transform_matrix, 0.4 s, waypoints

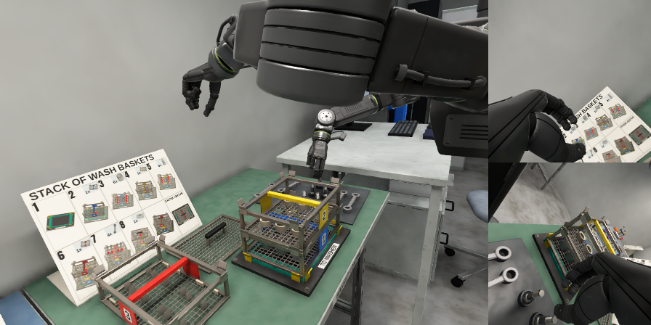R 461 -163 133, 18 10 -98, -36 93 3, 22, tips 13 22 105, 20 57 106, 5 56 105, -8 34 56, -18 33 50. L 559 278 431, 37 0 -93, -93 1 -37, 26, tips 12 -20 105, 20 -59 105, 5 -58 105, -9 -34 56, -18 -33 50. Base. Camera 97 729 502, 58 -75 -31, -80 -59 -8
right matrix: -0.917 -0.358 0.177 0.461 -0.345 0.933 0.099 -0.163 -0.201 0.029 -0.979 0.133; gripper: 0.022; thumb: 0.013 0.022 0.105; index: 0.020 0.057 0.106; middle: 0.005 0.056 0.105; ring: -0.008 0.034 0.056; little: -0.018 0.033 0.050
left matrix: -0.007 -0.930 0.369 0.559 -1.000 0.006 -0.002 0.278 -0.001 -0.369 -0.930 0.431; gripper: 0.026; thumb: 0.012 -0.020 0.105; index: 0.020 -0.059 0.105; middle: 0.005 -0.058 0.105; ring: -0.009 -0.034 0.056; little: -0.018 -0.033 0.050
base: 0.000 0.000 0.000

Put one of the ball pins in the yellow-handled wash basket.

right matrix: -0.848 -0.497 0.184 0.451 -0.485 0.867 0.109 -0.150 -0.214 0.003 -0.977 0.095
left matrix: -0.003 -0.928 0.371 0.560 -1.000 0.004 0.002 0.279 -0.003 -0.371 -0.928 0.431; thumb: 0.013 -0.020 0.105; index: 0.020 -0.060 0.105; little: -0.017 -0.033 0.050
